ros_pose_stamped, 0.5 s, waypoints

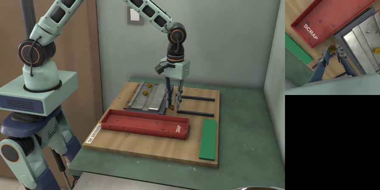R 547 80 80, 0 1 -100, -94 33 1, 23. Base. Camera 715 -982 644, -24 86 -44, 96 26 0
pose: {position: {x: 0.5473, y: 0.0801, z: 0.0801}, orientation: {x: 0.580, y: -0.815, z: -0.004, w: 0.000}}
gripper: {position: 0.0230}
base: {forward: 0.0000, left: 0.0000, turn_left: 0.000}

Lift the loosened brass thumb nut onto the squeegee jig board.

pose: {position: {x: 0.5511, y: 0.0789, z: 0.0447}, orientation: {x: 0.355, y: -0.935, z: -0.002, w: -0.004}}
gripper: {position: 0.0146}
base: {forward: -0.0006, left: -0.0002, turn_left: 0.000}
